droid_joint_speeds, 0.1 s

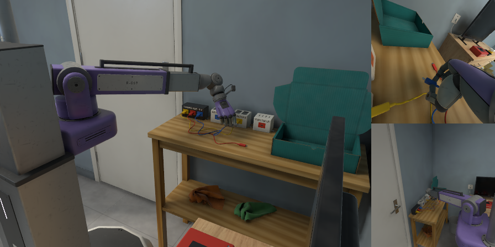R joints 30 83 130 -37 -83 113, 539 -420 46, 17 -12 -98, -70 -72 -3, 0, tips 18 36 104, 19 59 104, 7 33 74, -8 29 66, -17 30 59. Torso joints 622. Base. Camera -532 -838 531, 79 49 -38, 53 -85 -1

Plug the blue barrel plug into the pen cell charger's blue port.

[-0.12, 0.00, -0.098, 0.11, 0.31, -0.51, 1.00, 0.000, 0.000, 0.000, 0.000, 0.000, 0.000, 0.000, 0.000, 0.000, 0.000, 0.000, 0.000, 0.000, 0.000, 0.000, 0.000, 0.000, 0.000, 0.00]
